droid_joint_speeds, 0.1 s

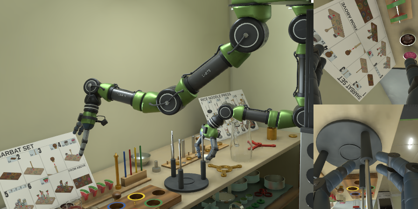R joints -24 -8 106 4 -53 -152, 450 6 125, -2 40 -92, -100 -5 0, 33, tips 0 -26 145, 12 24 147, -12 24 147. L joints 20 45 58 -27 -101 -46, 728 506 275, 47 14 -87, -80 49 -35, 126, tips 0 75 145, 12 -74 147, -12 -74 147. Torso joints 752. Base. Camera -623 1448 744, 67 -71 -20, -73 -68 -5

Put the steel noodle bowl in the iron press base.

[0.56, -0.06, 0.19, 0.05, -0.09, -0.41, 0.74, 0.000, 0.000, 0.000, 0.000, 0.000, 0.000, 0.000, 0.000, 0.000, 0.00, 0.00, -0.01, 0.00, 0.00, 0.00, 0.00, 0.000, 0.000, 0.000, 0.000, 0.000, 0.000, 0.000, 0.000, 0.000, 0.000, 0.000, 0.000, 0.00]
